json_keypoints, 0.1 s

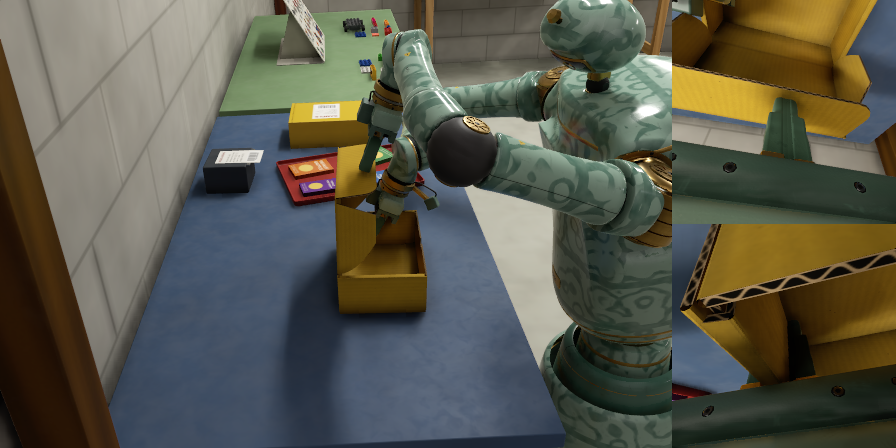R 529 -123 24, 42 0 -91, 0 100 0, 9. L 533 18 258, 35 0 -94, 0 100 0, 0. Base. Camera 523 1128 768, 5 -87 -50, -100 -4 -5
{"right": {"points": [478.5, -122.7, 132.7, 529.4, -137.2, 24.0, 529.2, -107.8, 23.9]}, "left": {"points": [490.5, 17.8, 370.0, 532.5, 28.1, 257.6, 532.5, 8.1, 257.6]}, "base": [0.0, 0.0, 0.000]}

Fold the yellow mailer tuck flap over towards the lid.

{"right": {"points": [480.3, -123.1, 125.9, 531.4, -137.6, 17.4, 531.5, -109.9, 17.4]}, "left": {"points": [492.1, 17.6, 341.5, 534.1, 27.9, 229.1, 534.1, 7.9, 229.0]}, "base": [-0.1, 0.0, 0.000]}
